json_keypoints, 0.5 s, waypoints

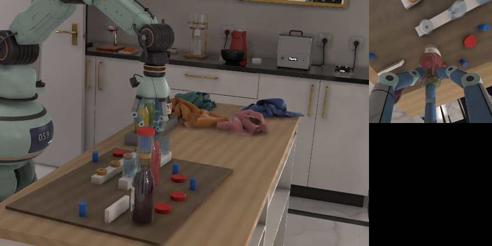R 579 -245 200, 0 -1 -100, 87 49 -1, 23, tips 0 -19 146, 17 10 146, -17 10 146. Base. Camera 1070 -1643 604, -26 93 -25, 96 29 6
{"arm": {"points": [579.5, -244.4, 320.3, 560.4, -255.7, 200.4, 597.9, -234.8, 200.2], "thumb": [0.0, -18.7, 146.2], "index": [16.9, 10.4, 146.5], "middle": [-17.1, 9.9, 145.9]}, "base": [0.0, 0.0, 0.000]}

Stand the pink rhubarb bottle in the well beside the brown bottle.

{"arm": {"points": [568.8, -117.8, 386.2, 555.0, -124.8, 266.3, 580.6, -112.6, 266.0], "thumb": [0.0, 0.4, 136.2], "index": [-7.0, -4.1, 131.0], "middle": [4.4, -2.3, 132.1]}}
